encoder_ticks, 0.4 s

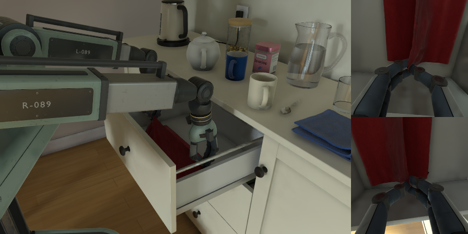R joints -32 77 154 -3 -72 5, 552 129 679, 11 1 -99, 88 47 10, 0, tips 0 -6 146, 12 4 148, -12 2 147. L joints 41 72 25 3 -71 -13, 382 441 668, 5 -3 -100, -88 -48 -3, 0, tips 0 7 146, 12 -4 148, -12 -4 148. Torso joints 538. Camera 436 -549 1225, 3 87 -50, 100 -4 0
1686,2928,154,2016,1233,2099,0,0,-6,146,12,4,148,-12,2,147,2513,2871,25,2083,1237,1897,0,0,7,146,12,-4,148,-12,-4,148,538

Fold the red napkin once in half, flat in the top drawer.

1681,2889,164,2000,1354,2110,0,0,1,143,12,-4,145,-12,-4,144,2514,2821,24,2100,1394,1881,0,0,-2,143,12,4,145,-12,3,145,538
